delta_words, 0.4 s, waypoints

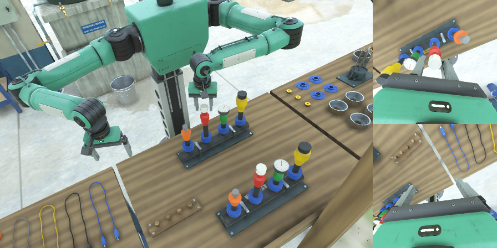R -330 662 507, 1 100 0, -100 1 -7, 108. L 1 698 755, 0 100 0, -99 0 14, 48. Base. Camera 983, -8 72 69, 99 11 0

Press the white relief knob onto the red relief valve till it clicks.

R right 0 tipnear 1 tipleft 1 L right 12 up 32 away 5 tipaway 0 open 2 B500500500
